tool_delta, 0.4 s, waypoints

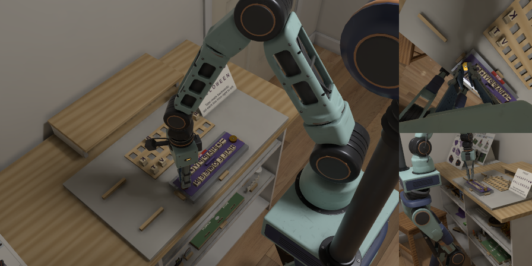R -63 1016 705, 0 100 0, -33 0 94, 13. Base. Camera 1095, -1 76 66, 100 2 0

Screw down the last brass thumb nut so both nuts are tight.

R500500500500500390500 B500500500
